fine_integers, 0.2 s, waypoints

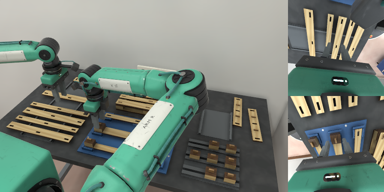R 533 24 62, 0 -1 -100, 99 11 0, 43. L 542 206 128, 0 -1 -100, -99 -11 0, 34. Base. Camera -54 -440 731, 73 33 -60, 40 -91 -1
53281,2382,6226,20908,23390,-56,4335,54195,20642,12771,23402,-20938,100,3381,0,0,0

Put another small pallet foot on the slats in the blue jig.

53581,-766,9226,20941,23558,-96,3881,54190,20558,12788,23406,-20898,34,3381,12,58,-3
